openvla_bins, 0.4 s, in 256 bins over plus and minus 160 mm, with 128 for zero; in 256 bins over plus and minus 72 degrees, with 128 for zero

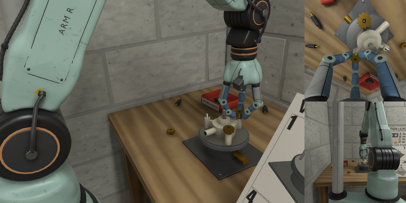R 234 28 629, 10 90 42, -58 -29 76, 19, tips 0 -16 146, 16 9 146, -16 9 146. Base. Camera 421, -9 -90 -42

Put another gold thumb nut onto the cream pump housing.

128 126 128 127 197 171 7 128 128 128 128 128 128 128 128 128 128 128 128
